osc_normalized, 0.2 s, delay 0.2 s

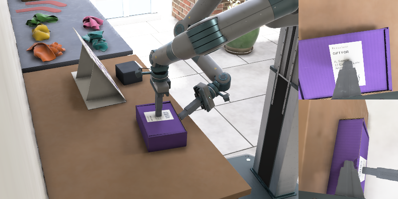R 453 38 57, 88 32 -35, 38 -1 93, 0. L 553 29 86, 2 0 -100, -3 -100 0, 0. Base. Camera 936 1284 959, -23 -82 -52, -96 27 -1

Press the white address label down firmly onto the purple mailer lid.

[0.000, 0.000, 0.000, 0.000, 0.000, 0.000, 0.99, -0.108, 0.004, 0.002, 0.000, 0.000, 0.000, 1.00, 0.000, 0.000, 0.000]
